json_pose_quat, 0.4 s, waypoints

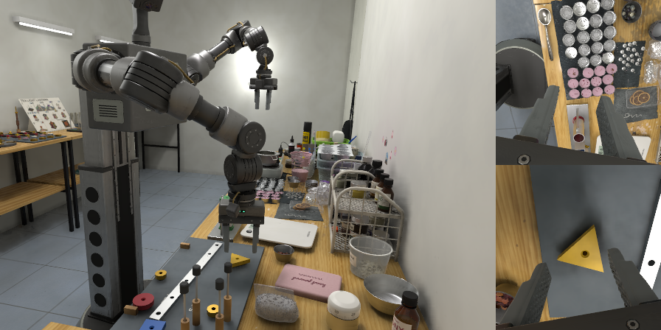R 551 -312 58, 0 0 -100, -95 -32 0, 60. L 399 350 370, 0 0 -100, 98 -18 0, 40. Base. Camera 803 -1037 461, -31 92 -24, 95 32 4
{"right": {"position": [0.551, -0.312, 0.058], "rotation": [0.001, -0.813, 0.582, -0.001], "gripper": 0.060}, "left": {"position": [0.399, 0.350, 0.370], "rotation": [0.000, 0.768, 0.641, 0.000], "gripper": 0.040}, "base": [0.000, 0.000, 0.000]}

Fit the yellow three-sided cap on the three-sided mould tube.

{"right": {"position": [0.552, -0.311, 0.027]}}
